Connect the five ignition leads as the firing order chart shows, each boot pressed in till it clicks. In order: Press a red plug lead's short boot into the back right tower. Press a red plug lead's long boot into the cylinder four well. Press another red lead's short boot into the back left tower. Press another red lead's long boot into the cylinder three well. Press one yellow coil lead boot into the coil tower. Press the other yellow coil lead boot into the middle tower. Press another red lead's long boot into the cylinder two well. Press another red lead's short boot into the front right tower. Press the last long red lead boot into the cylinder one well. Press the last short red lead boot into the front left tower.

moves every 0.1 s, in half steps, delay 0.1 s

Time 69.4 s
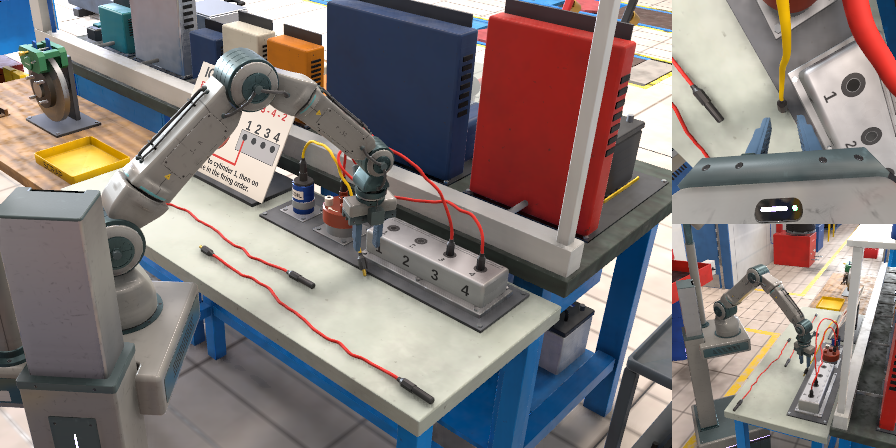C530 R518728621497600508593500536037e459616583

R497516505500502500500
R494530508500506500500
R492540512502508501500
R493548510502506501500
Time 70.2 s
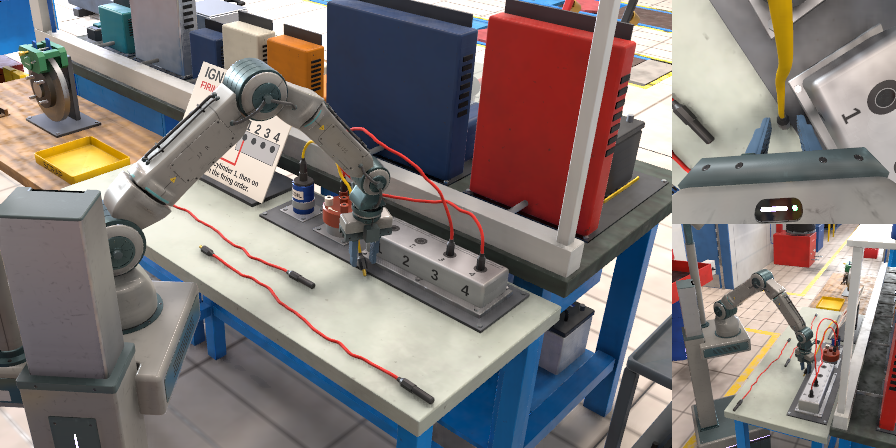C530 R516741624497600509595500531037e463621586

hold
hold
R500498500500500500464
hold
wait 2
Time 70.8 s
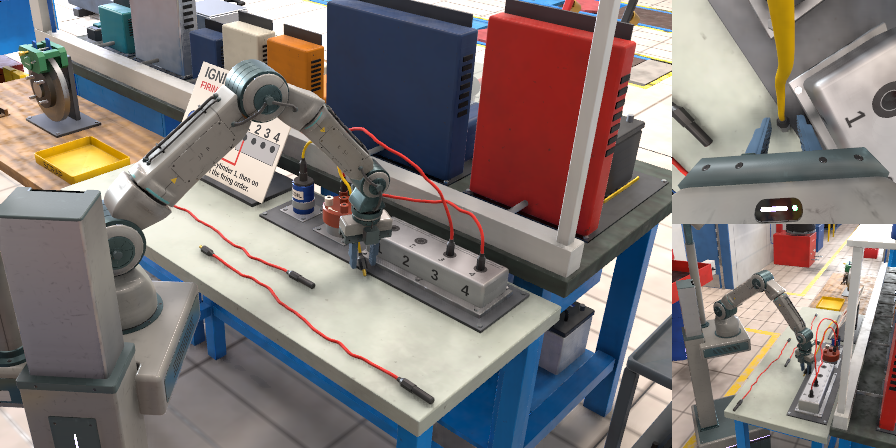C530 R516742624497600509595500531037e463622586

hold
hold
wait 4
R500486500
R497468501
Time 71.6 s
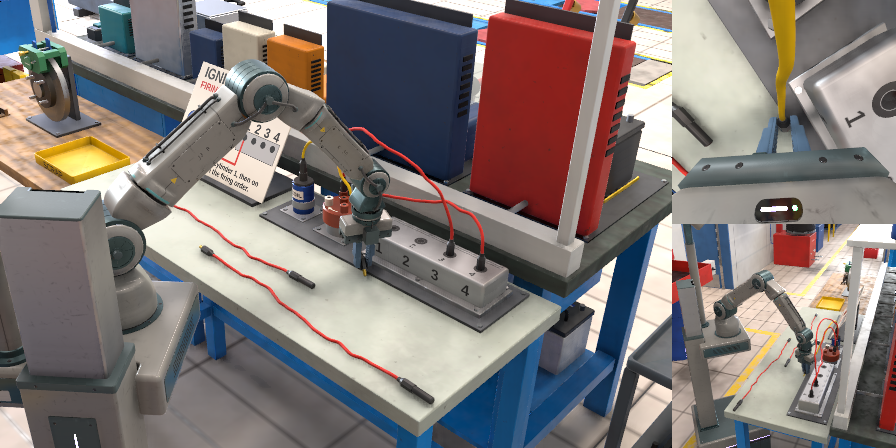C530 R516742624497600509595500531018e463622586

R484444509509504501500
R470428523519508504500
R456416543535514505500
R447416563546518507500
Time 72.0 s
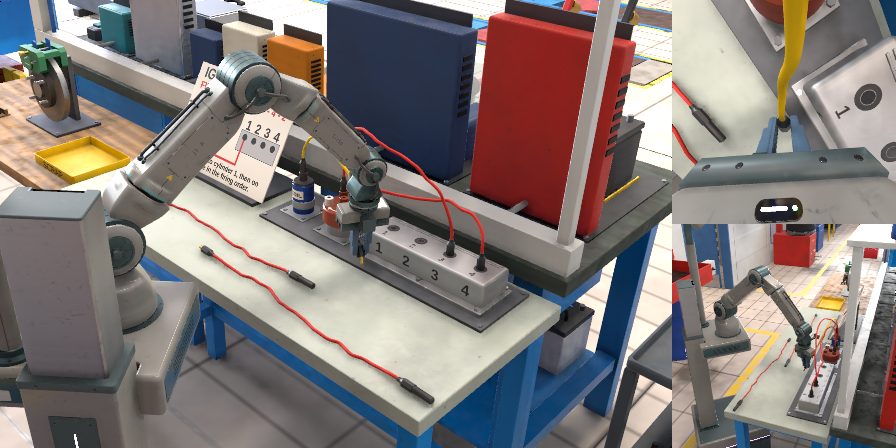C530 R514732626496599515596499529018e459616582

R451424583552522509500
R459432596552522509500
R473444610552520509500
R486454616550520508500
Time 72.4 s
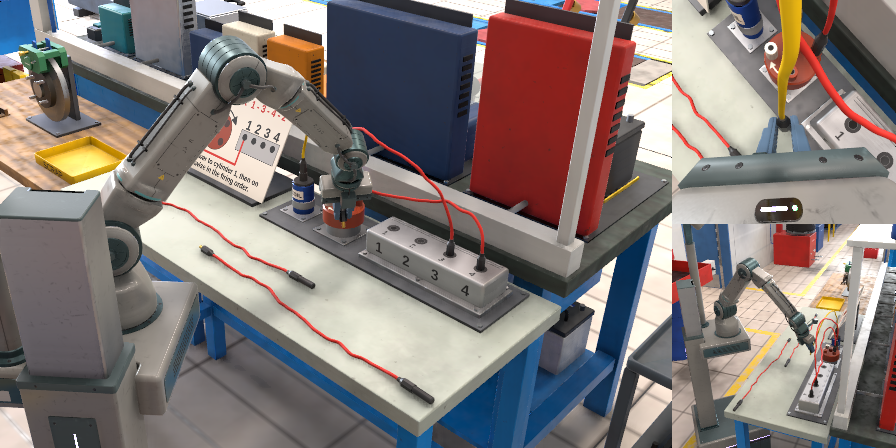C530 R504716642496588547599497514018e455607570

R507472611540516508500
R520488596528512505500
R522504571515506503500
R518512544e519526525
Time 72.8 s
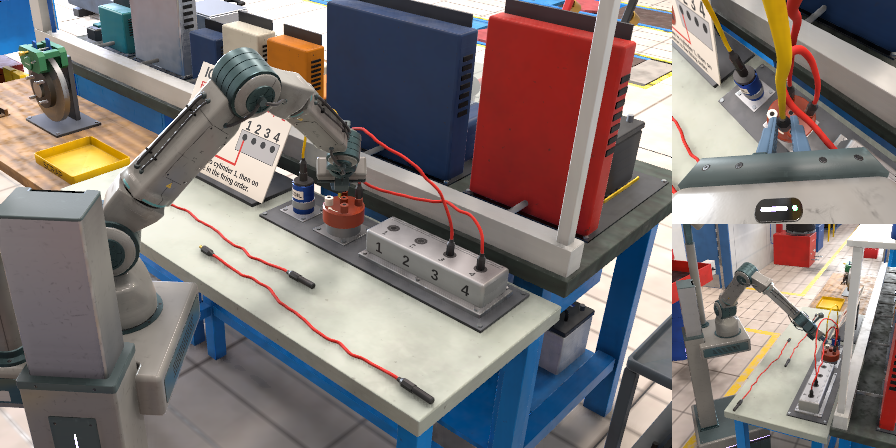C530 R504709663499572569600500502018e462613567

R511510520e506514519
hold
hold
hold
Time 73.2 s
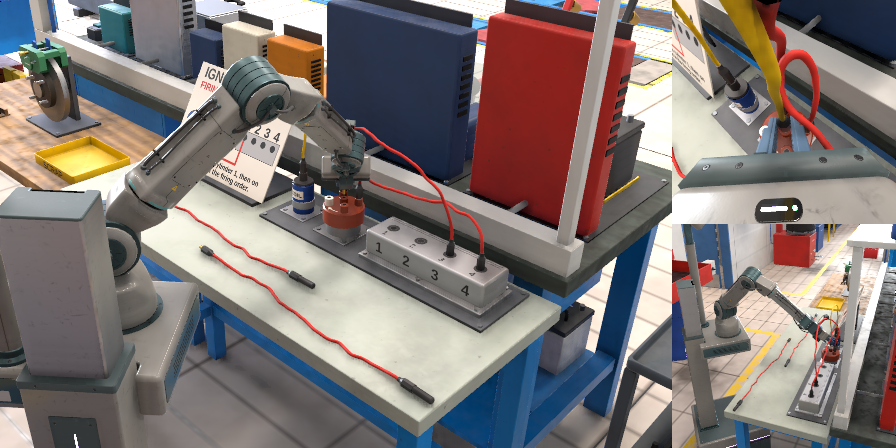C530 R506711669499570571600500501018e464617571

hold
R502510501501500498500
R502518501
R502524501
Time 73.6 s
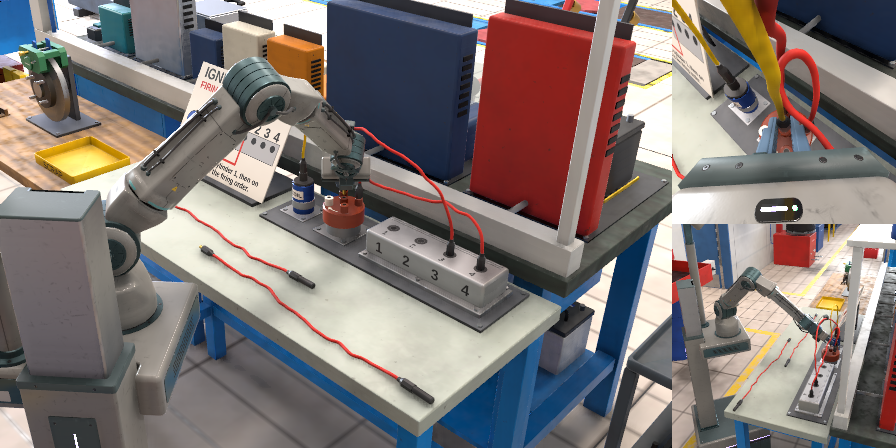C530 R506712669500570571600499501018e465617570

R499522502
R499514502
hold
hold
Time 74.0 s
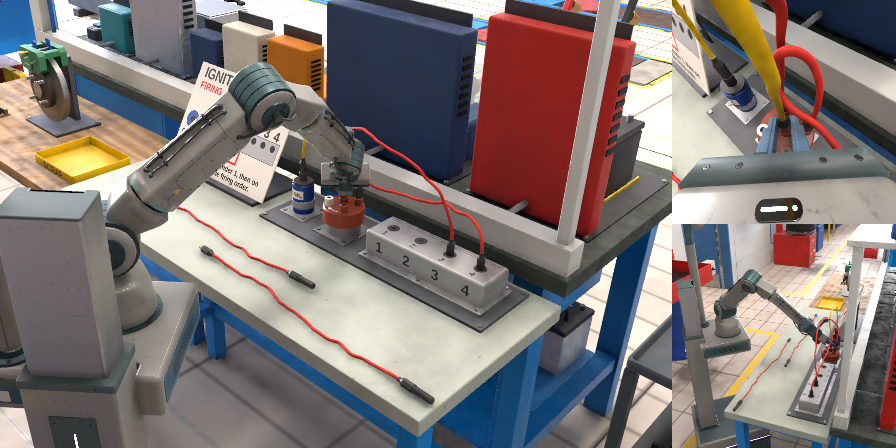C530 R506715669500570572600499501018e467619570

hold
R501514498
R501524498
R503530499
R503530499
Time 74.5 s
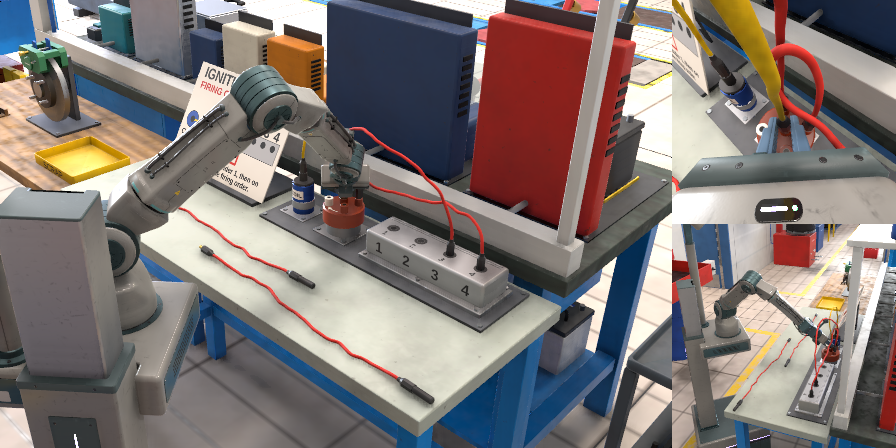C530 R506716669500570572600499501018e468621570

R503530499
hold
hold
R503510499
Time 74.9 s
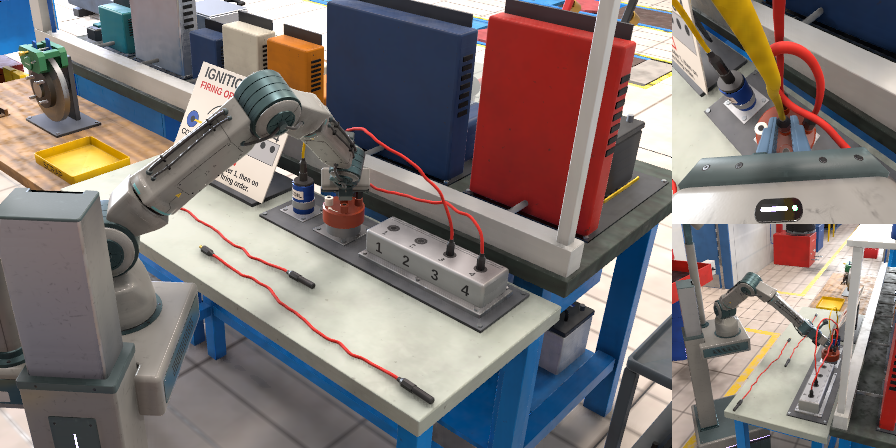C530 R506718669500569573600499501018e470622569

R503498499
R501496498
hold
hold
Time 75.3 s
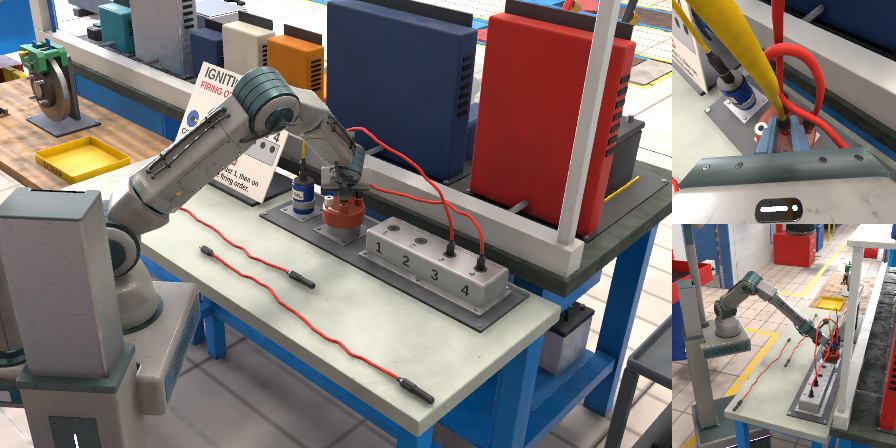C530 R506718669500570571600500501018e469621570

R500500500
hold
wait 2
R501500498500500500513
hold
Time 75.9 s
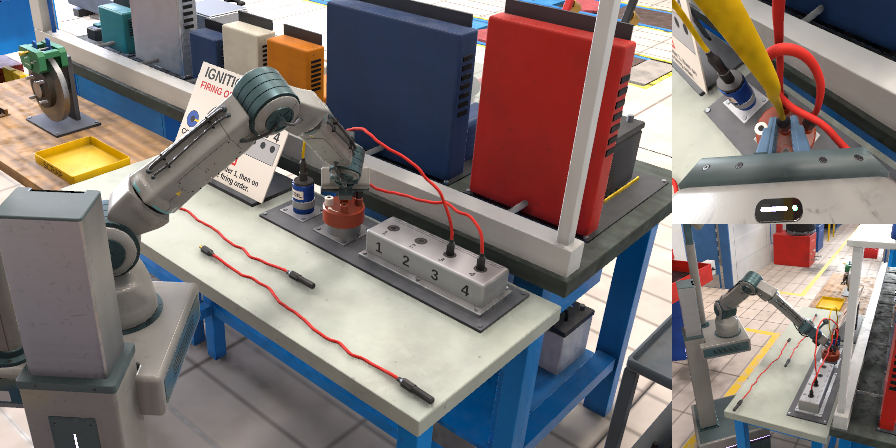C530 R506718669500570572600500501018e469621570

hold
hold
R498494496
R500482486
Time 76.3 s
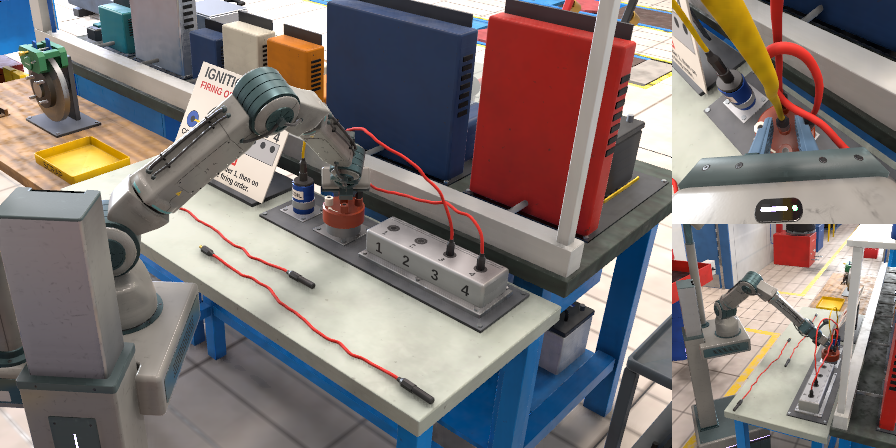C530 R506718669500570572600500501031e469621570

R497472469497500498500
R483472450491498496500
R464482442481492492500
R451500440464484485500
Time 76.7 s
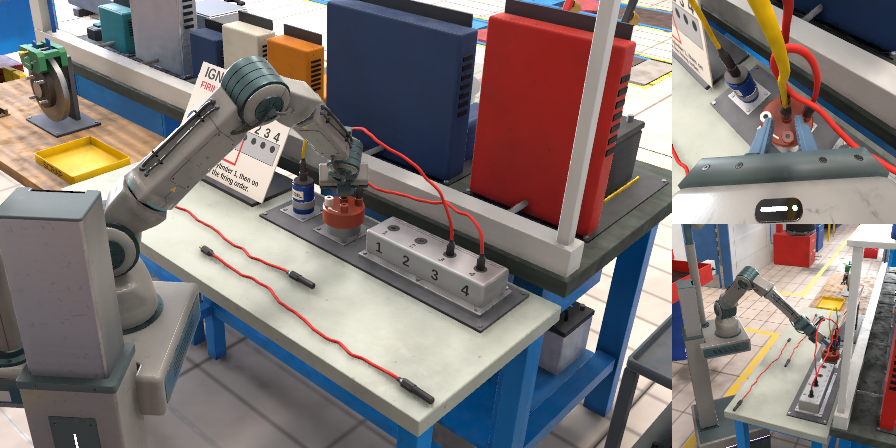C530 R504713661501573569600498502031e464615567

R446514444449478480500
R449520451445478477500
R455518452447478478503
R458520452447480478500
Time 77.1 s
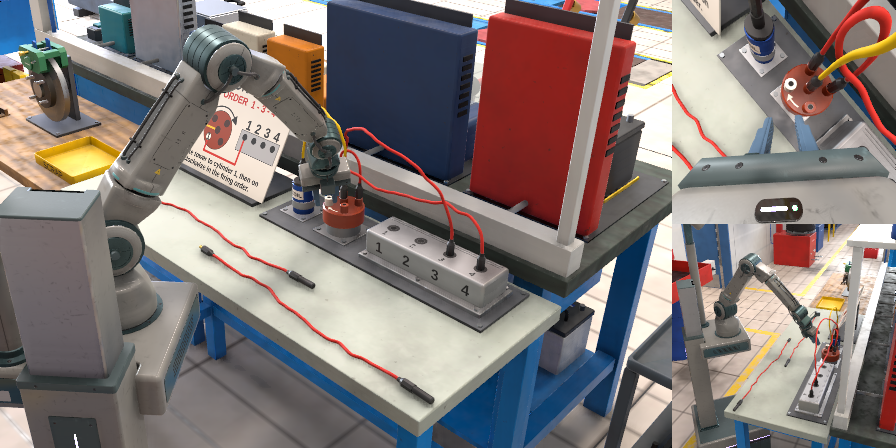C530 R494715650504591542597487519031e448604577

R458518455445480477500
R457520456448480477500
R462518457448478477500
R461520454447478478500
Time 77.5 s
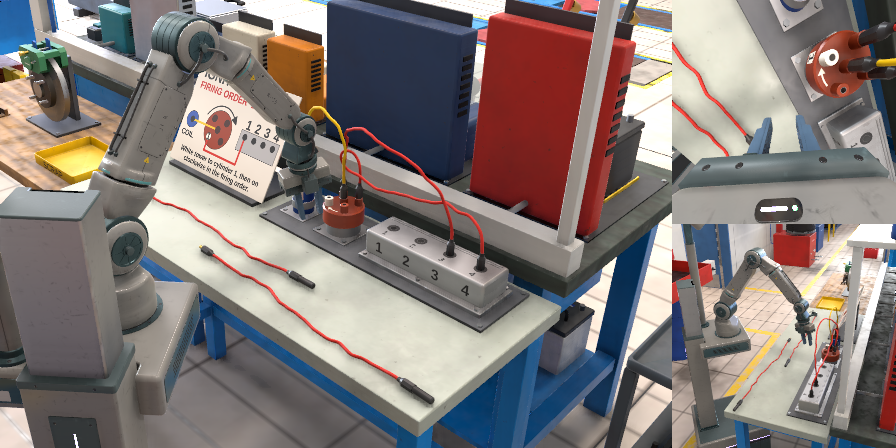C530 R485719641515598510591482538034e432601590

R462522457445480477503
R463522458448480477500
R465522459448478477500
R468526459446478476500e428542577
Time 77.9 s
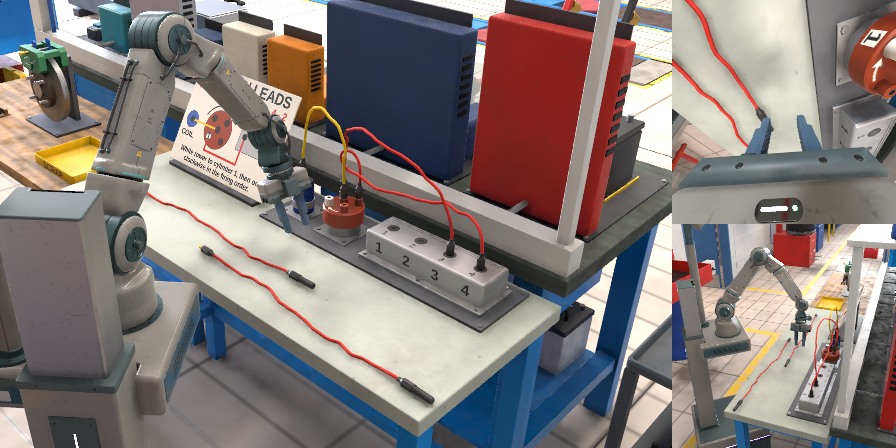C530 R478724632530593478581487557037e419603602

R471532461446480476500
R473540465451480479500
R480542469462484484500
R491540477480492491500
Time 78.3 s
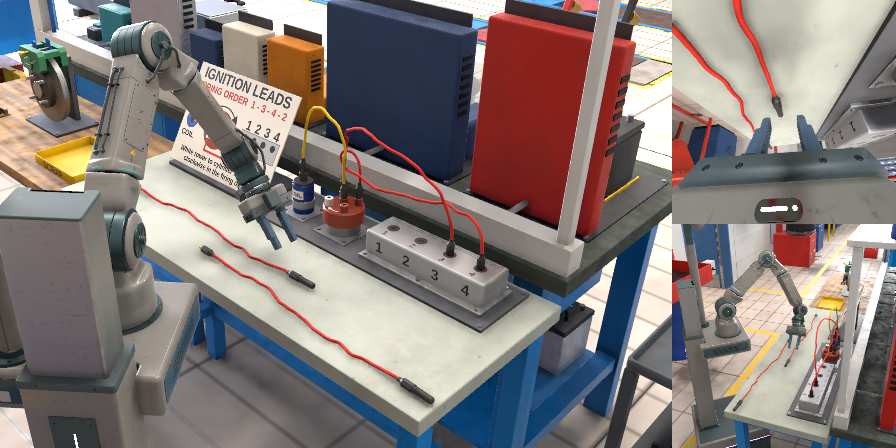C530 R472731624548575455570498571037e406613617

R498530489493498496500
R501516496498500499500
hold
hold
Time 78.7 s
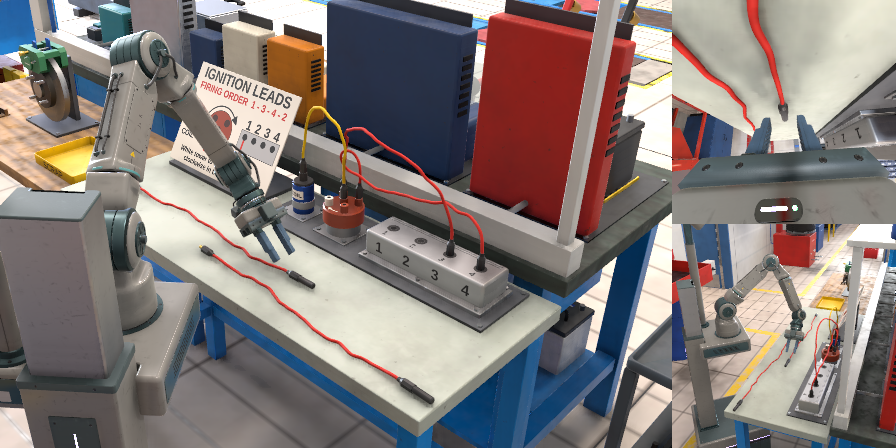C530 R471736621551571451569500572037e403619624

hold
hold
R505504496
R508512491
R516522484
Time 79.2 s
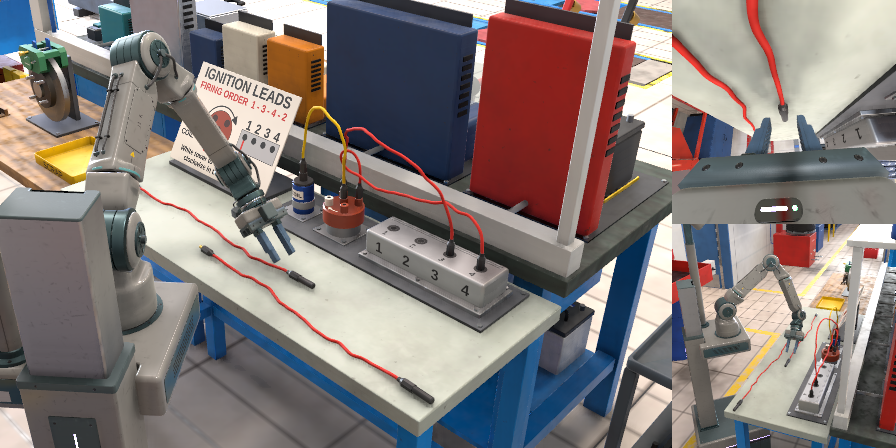C530 R472736621551571451569500572037e403620624

R522530481502498501500
R525534478
R525532478
R520524482
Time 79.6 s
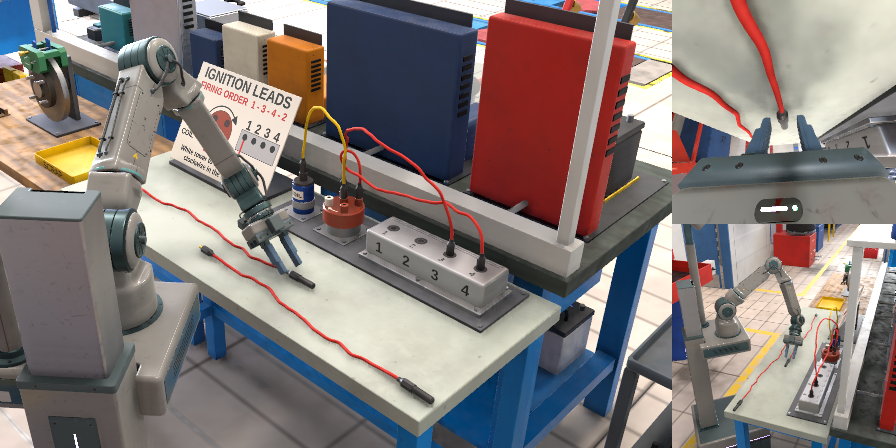C530 R476742617551571452568500573037e405623626

R512516489
R504508493
hold
R500500500500500500464
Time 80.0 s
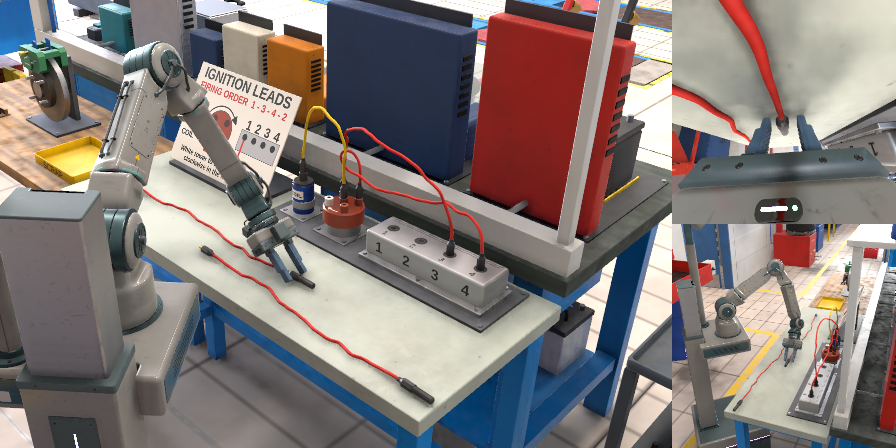C530 R478745615551571452568500573036e407627629

hold
hold
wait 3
R503484499
R507466497502502501500
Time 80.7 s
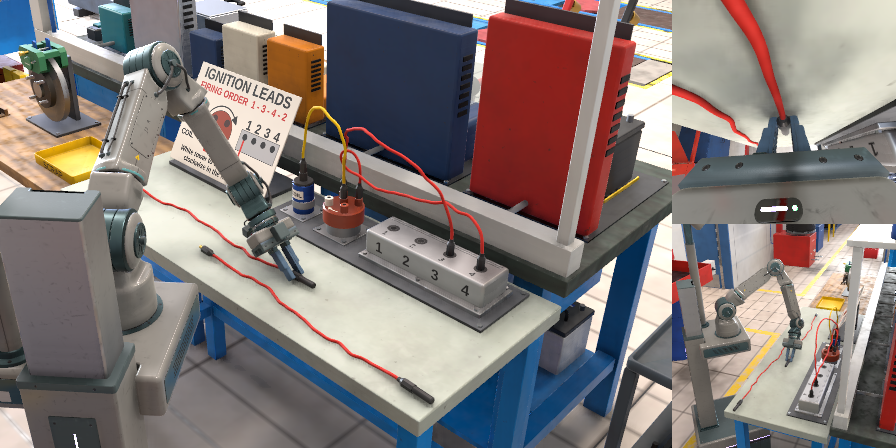C530 R478745615551571452568500573018e407627629

R526446491511506505500
R546438485522510510500
R562442484538518516500
R565450486548524518500
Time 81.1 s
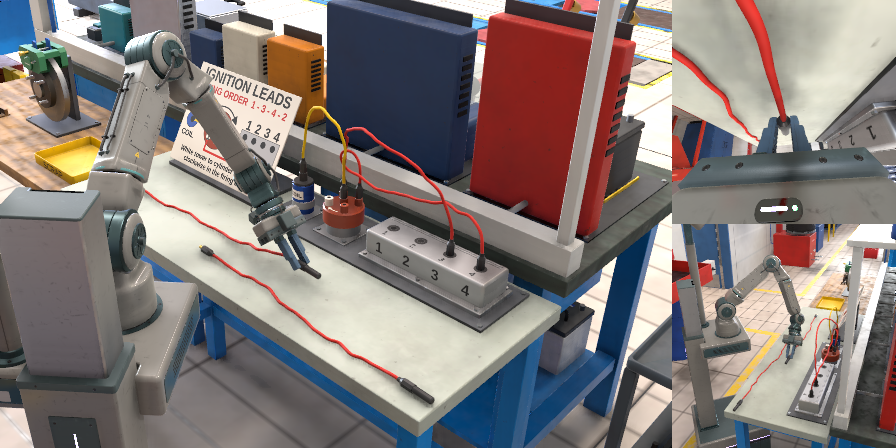C530 R483736614547576456571497570018e412617620

R567456490554526520500
R565458493554524520500
R567460497554522520500
R566462499553522519500
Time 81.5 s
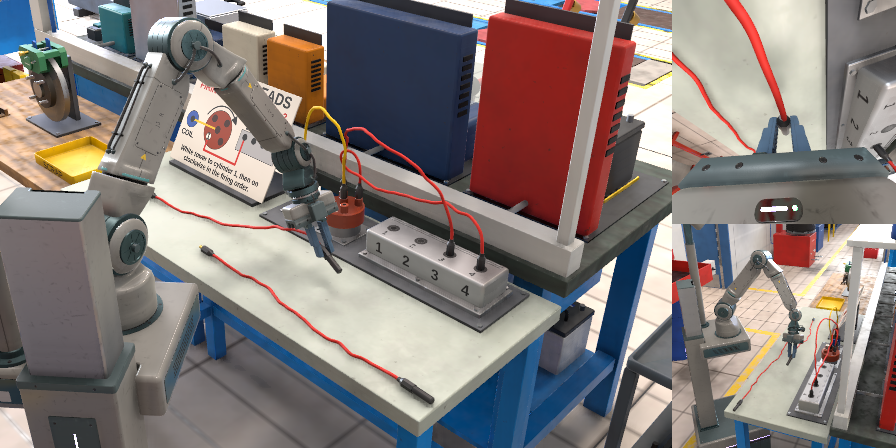C530 R497726612530593480583485553018e430604597

R569464501554524520500
R572464505554524520500
R574466509554522520500
R573466511554522520500
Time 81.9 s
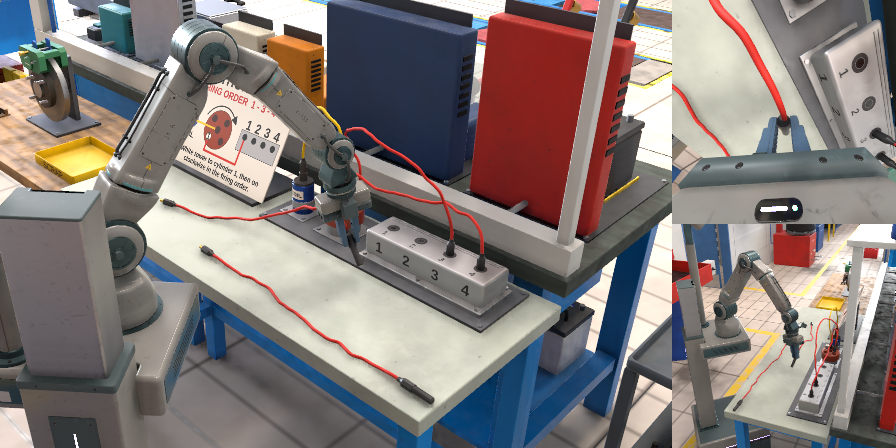C530 R511718612516598511593481532018e444601575

R575466515554522520500
R577468518554524520500
R581470526556524521500
R585474531556524521500
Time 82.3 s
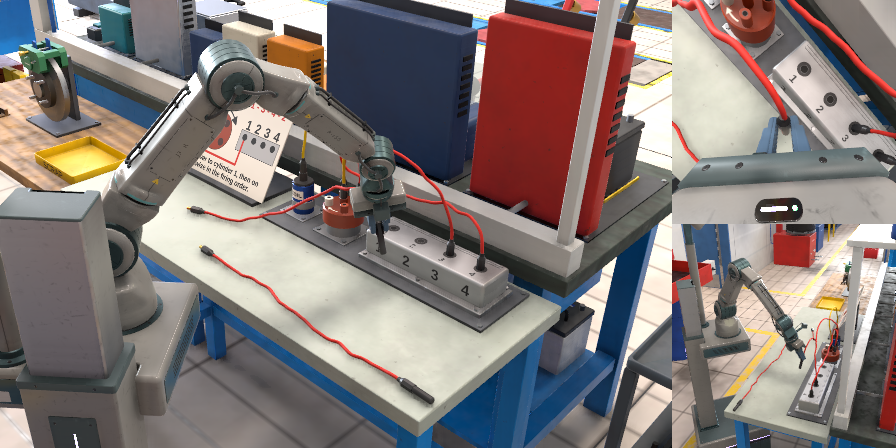C530 R526711615508589544599486510018e457607559

R588484538546518517500
R586496544533512513500
R565508544517506507500
R540516534
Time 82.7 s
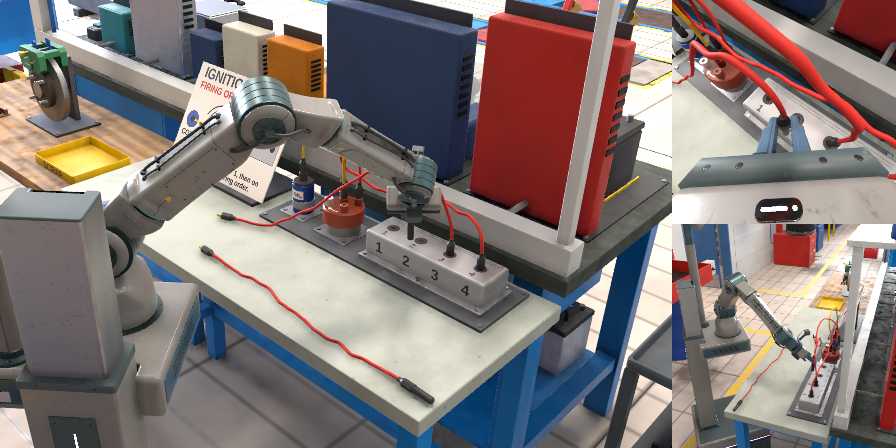C530 R544707622506573569600498494018e471621551

R515514517
hold
R499500502
hold
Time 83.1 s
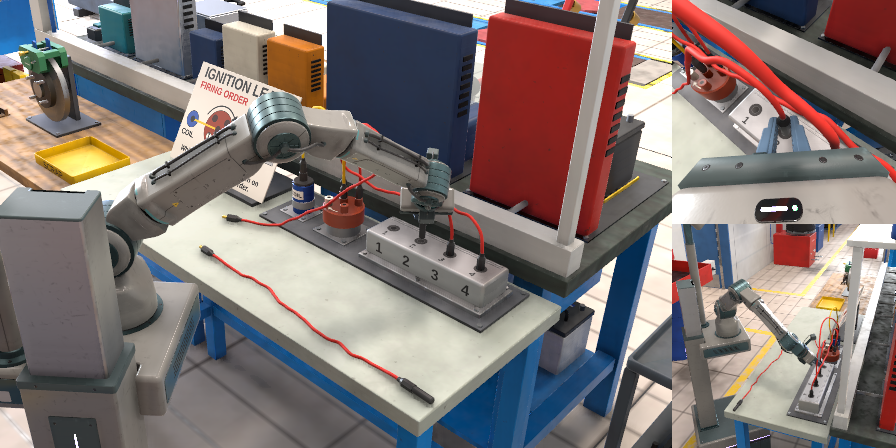C530 R550709626506571570600499493018e475626553

R499500502
hold
hold
hold
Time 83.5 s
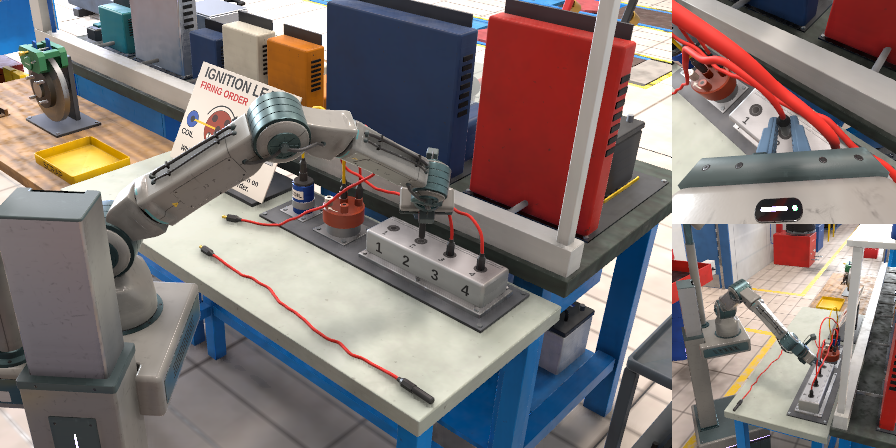C530 R550709626506571570600499493018e475626553

hold
R499508502502500501500
R499518504501500503500
R499524504
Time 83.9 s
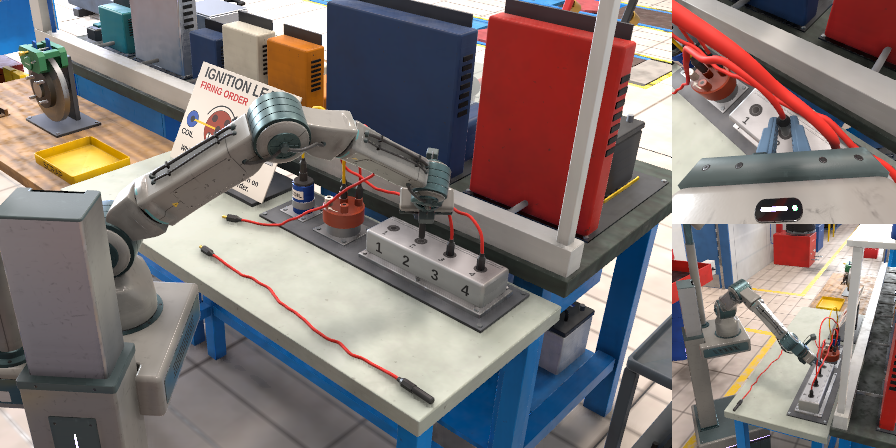C530 R550710626506571571600499493018e475627553

R501522503
R497514501
R500506500
hold
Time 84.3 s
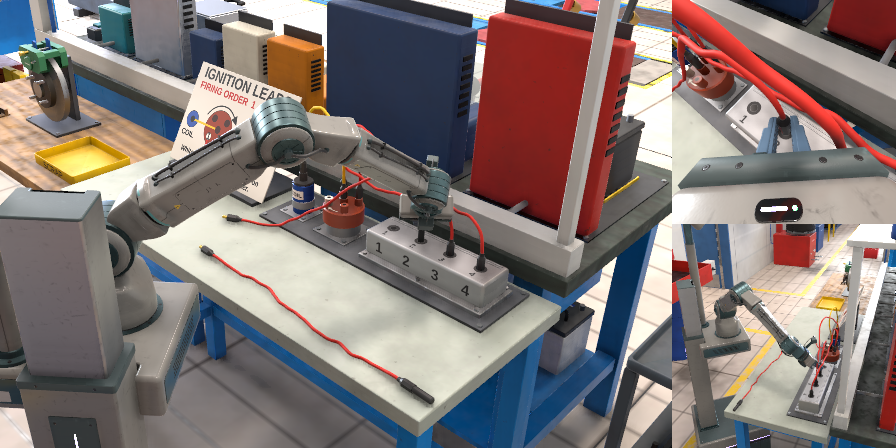C530 R550714627505571571600500493018e477629553

hold
hold
R500508500
R500518500
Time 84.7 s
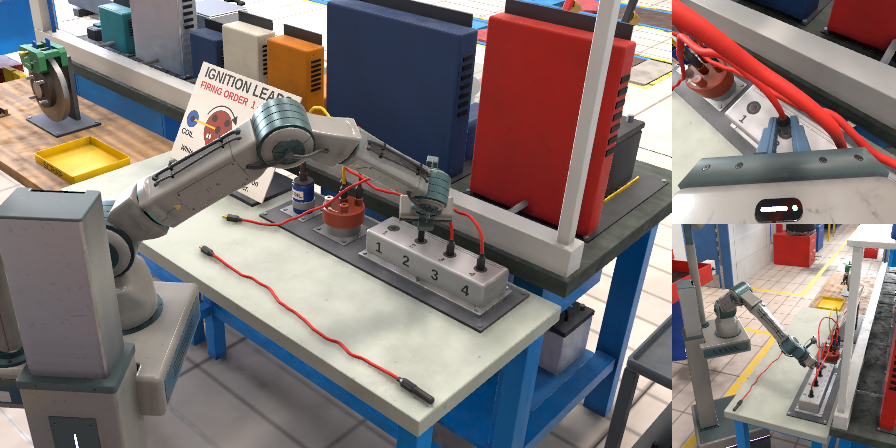C530 R550714627505571570600500493018e477629553

R500530500
R500536500
R500544500
R499548502
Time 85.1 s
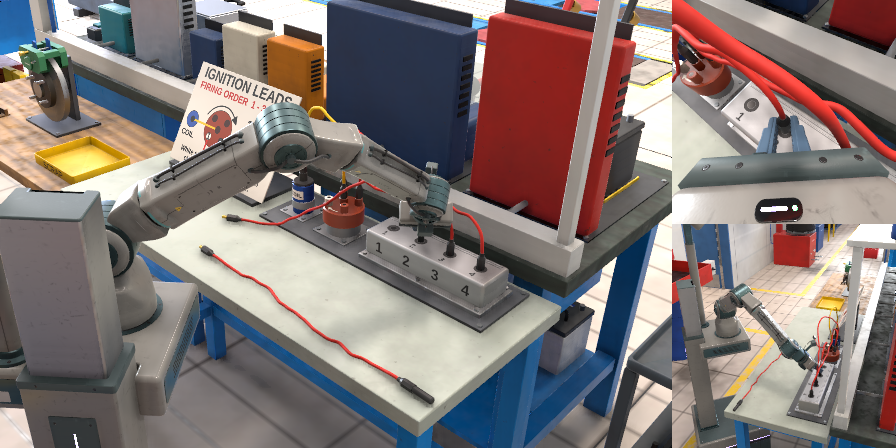C530 R550718627505570571600500493018e478632553

R499550502
R499542502499500502500
R499528502
hold
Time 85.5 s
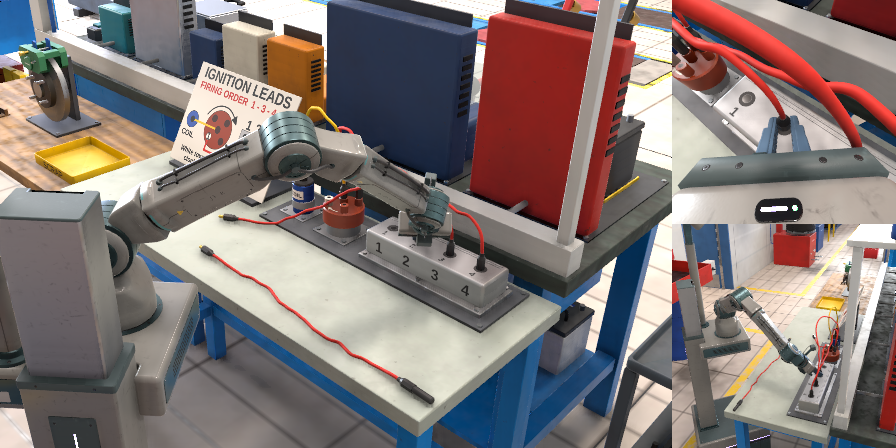C530 R550723626506570572600500492018e480635552

hold
hold
R499512502
R499498502
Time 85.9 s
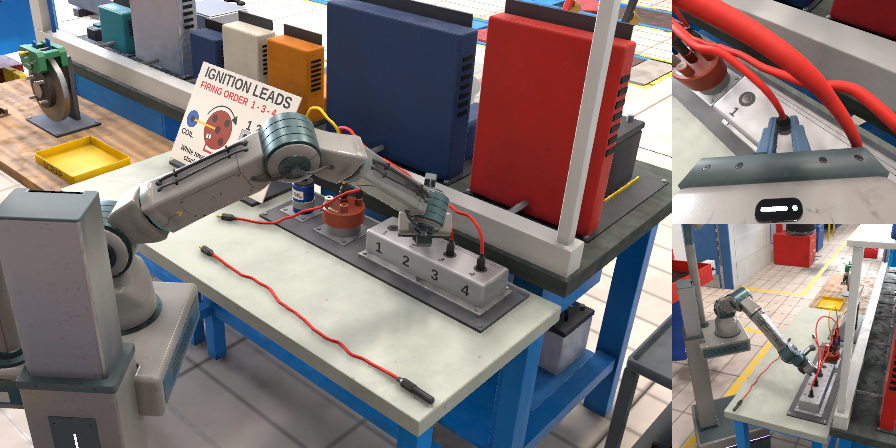C530 R550723626506569572600500492018e480635552

R499494502
hold
hold
hold
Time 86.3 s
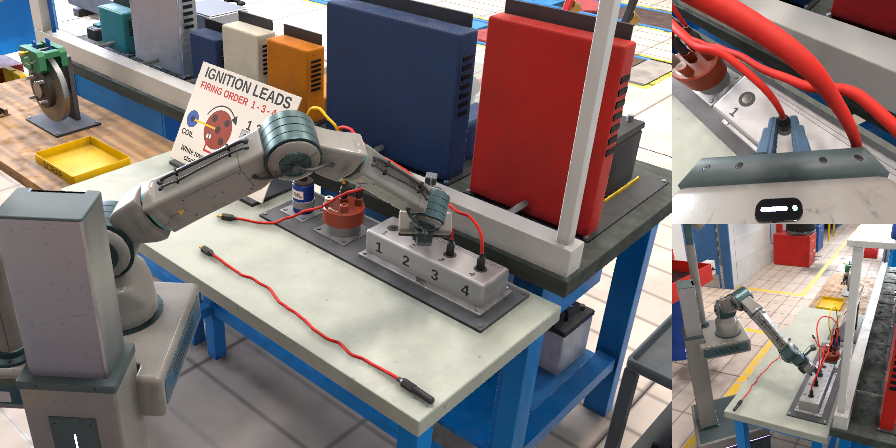C530 R550723627505570571600500492018e480634552

R498498499
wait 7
R500500500500500500513
hold
hold
hold
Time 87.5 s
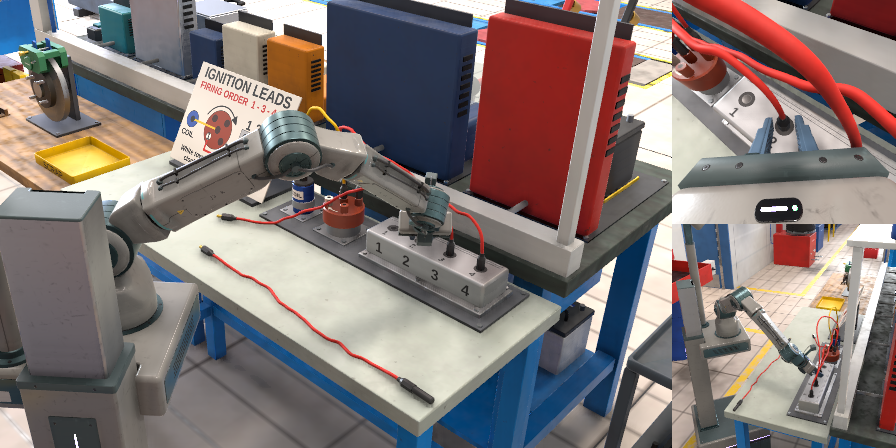C530 R550723626506570571600500492031e480634552

R498498499
R498484489
R493468478
R473444472498502503500
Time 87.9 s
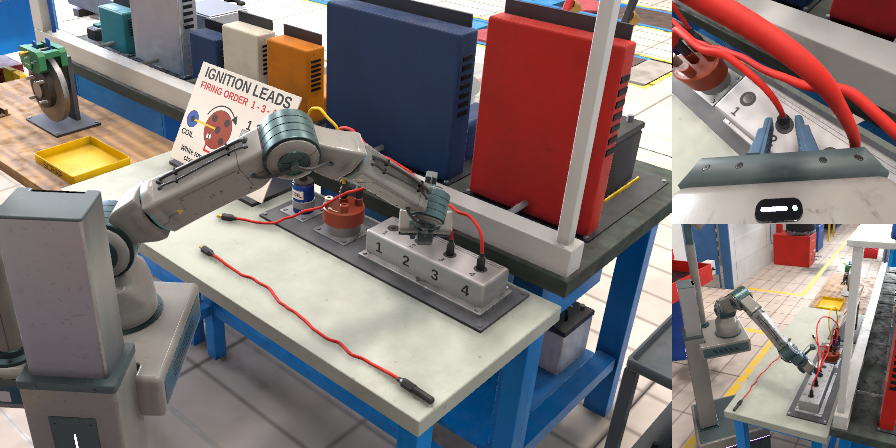C530 R550721625506570571600500492031e479633552

R450432478494506508500
R423432506486516517500
R404446534479526527500
R396462553475532536500
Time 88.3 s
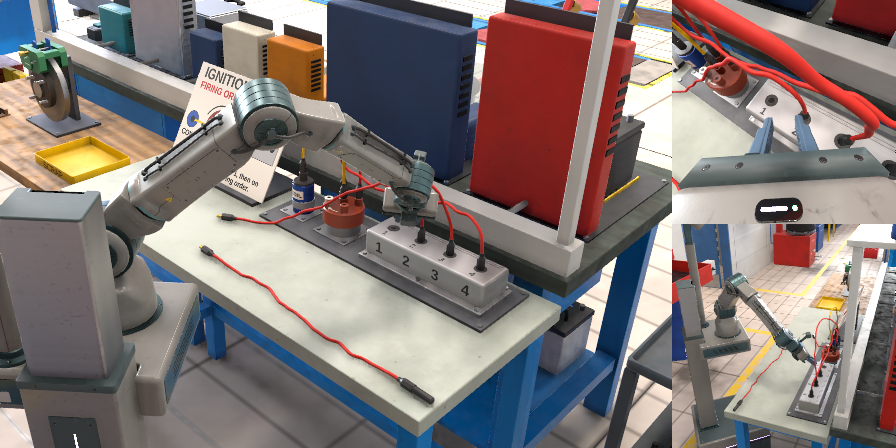C530 R538708623505575566598508484031e470620551

R398474554473536540500
R402482555473536540500
R404486556471536539500
R403490557471536539500
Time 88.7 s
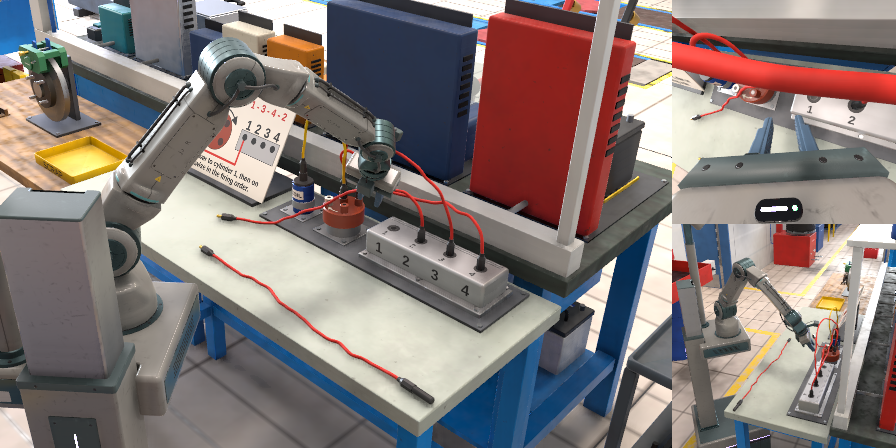C530 R517703634498586551586527458031e455607566

R403494557473536540503
R402500559473536540500
R403502560473536540500
R403506560473536540500
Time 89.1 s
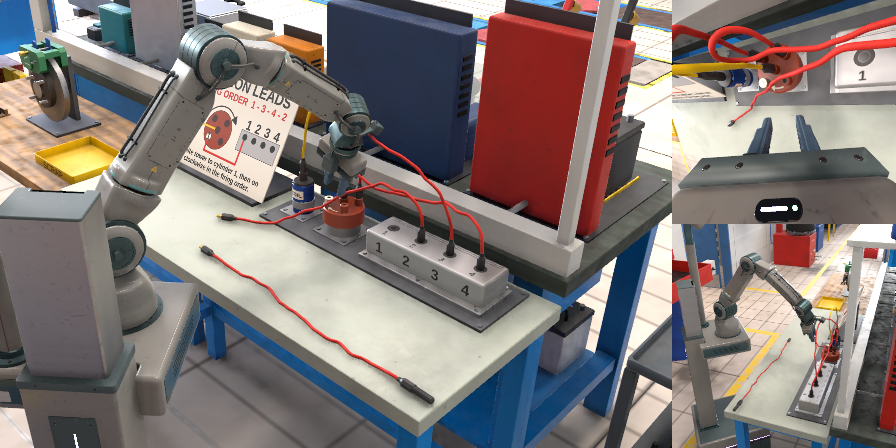C530 R497702646484592536563537432034e445604579

R403510560473536540500
R403516560473536540500
R405520561473536540503
R405526561473536540500
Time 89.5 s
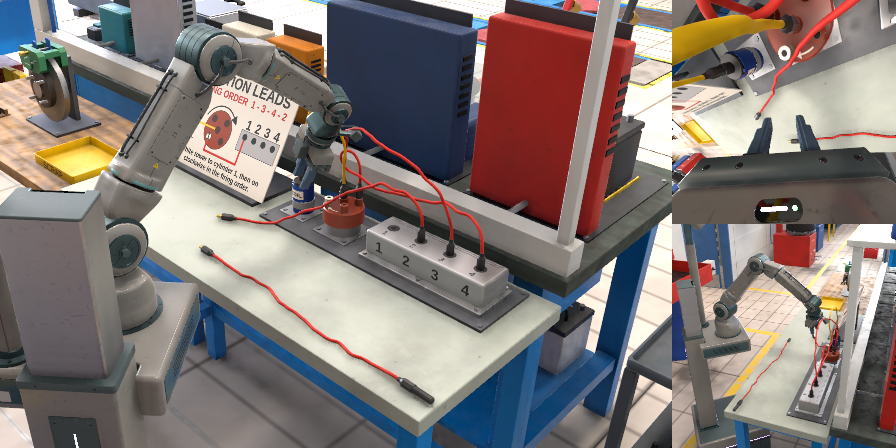C530 R477705658466591524532535412034e442607590

R408530561473536540500
R409538559473536540500
R412546559474536538500
R415558558474536538500
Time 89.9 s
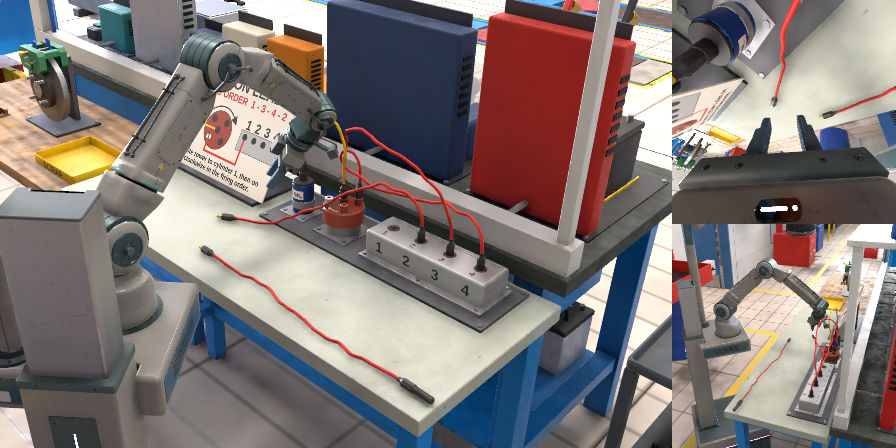C530 R458712670447583518500521402037e442614602

R420568554475534536500
R431582545481526531500
R448584534488518521500
R469570520
